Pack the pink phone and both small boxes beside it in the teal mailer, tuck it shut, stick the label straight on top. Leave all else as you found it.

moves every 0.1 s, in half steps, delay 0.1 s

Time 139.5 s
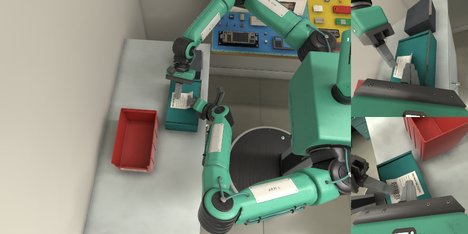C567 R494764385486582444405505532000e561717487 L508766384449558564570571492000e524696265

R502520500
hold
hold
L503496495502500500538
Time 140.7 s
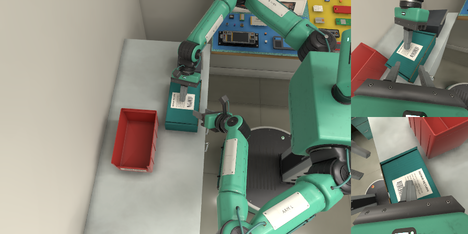C567 R502764383485582444405505532000e564716491 L519752360448565556585533541050e537693238

R504524499 L525468432525454457500e548502433
R500508500 L518474448519466467500
R502490500 L511486471510480481500
R508474498
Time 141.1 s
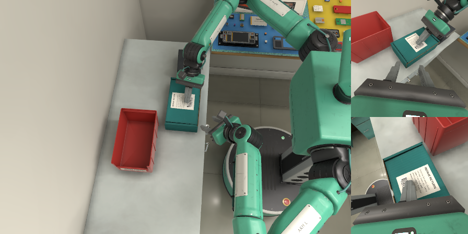C567 R503766384485581444405505532000e564717491 L524746347451570552574501568050e545694227

R532476496
R556494495 L502498501500500500500
R546516495
R520530497
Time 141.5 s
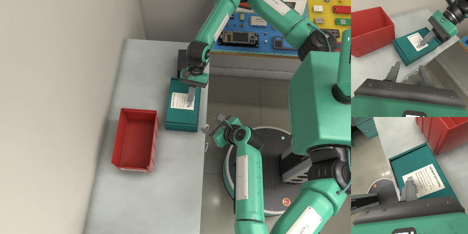C567 R510764383485582444405505532000e567716493 L524746347451571551573500569050e545694227

R504524499 L500498500
R500508500
hold
hold
hold
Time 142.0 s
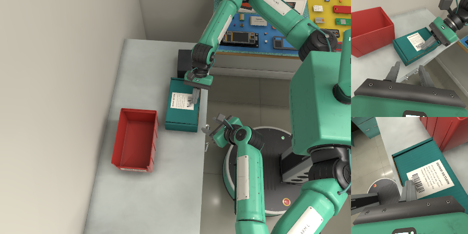C567 R511767382485581444405505532000e567717493 L524746347451571551573500569050e545694227

hold
L500500502
L501500504
hold
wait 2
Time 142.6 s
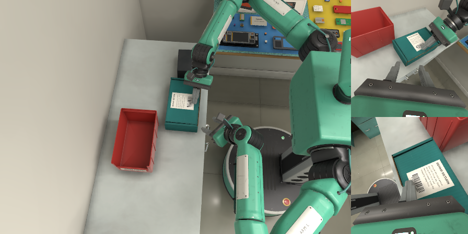C567 R511767382485581444405505532000e567717493 L524746347451571551573500569050e545694228

R501472504e500482498
R501436514502502500500e509464504
R507418548499506502500 L502498500
R516424585497510505540
R519430606498514507540
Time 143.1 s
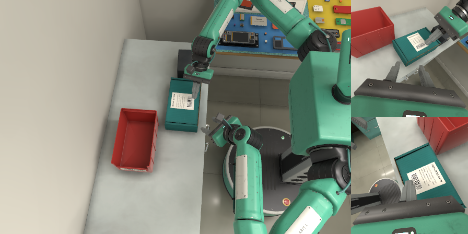C567 R512755389483581444406504535000e576712499 L523746347451571551573500569050e545694228

R518434609498514507540
R516446593499512506537
R511458573499510504500
R507478537e534496512
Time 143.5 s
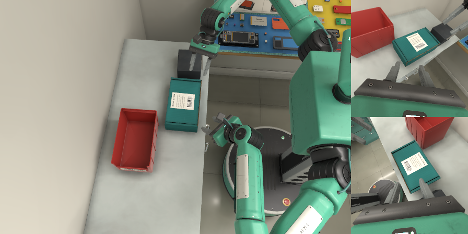C567 R515744409474579445410500543060e591712508 L524746348451571551573500569050e545694228

R503492512
hold
hold
hold
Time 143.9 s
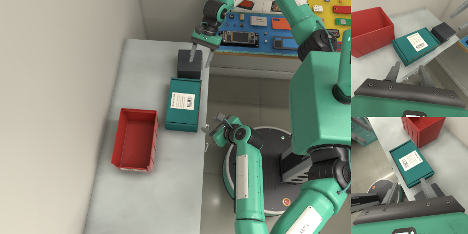C567 R516741414473579445410500544060e596711509 L524746347451571551573500569050e545694228

hold
hold
hold
hold
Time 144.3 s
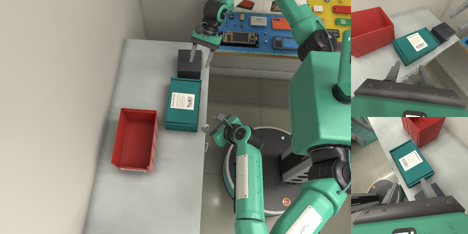C567 R516741414473579445410500544060e596711509 L524746348451571551573500569050e545694228

hold
hold
hold
hold
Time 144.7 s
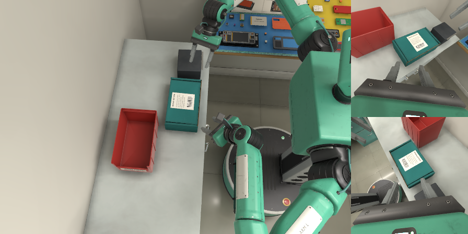C567 R516741414473579445410500544060e596711509 L524746348451571551573500569050e545694228

done
